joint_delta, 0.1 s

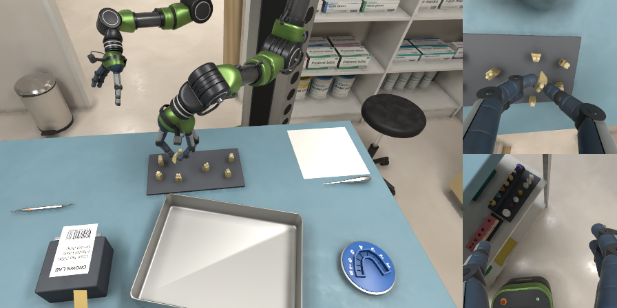R joints 12 2 97 46 -82 69, 581 -231 41, 49 0 -87, -2 -100 -2, 126, tips 0 -75 146, 12 74 147, -12 74 147. L joints 6 14 94 33 -75 131, 621 214 96, 12 -4 -99, 72 -68 11, 16, tips 0 13 146, 12 -11 147, -12 -29 147. Torso joints 711. Base. Camera 923 680 703, -50 -44 -75, -69 73 3

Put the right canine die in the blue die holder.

L527501512534461375485t500495498i500507497m500500500 B500500500
